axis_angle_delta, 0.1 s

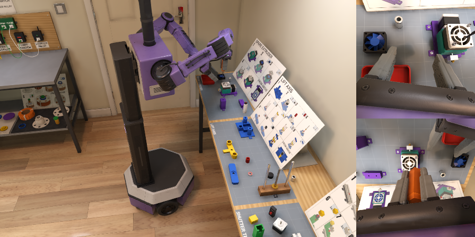R 510 41 184, -1 1 -100, 1 100 1, 20. L 497 125 71, 62 -27 -73, -40 -92 0, 70. Base. Camera -204 -1418 1119, 20 74 -64, 95 -30 -5

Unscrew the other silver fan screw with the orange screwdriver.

right position: -0.3 -2.4 2.0; rotation: 0.04 0.17 -0.99 25.7; gripper: 0.0
left position: 0.0 0.0 0.0
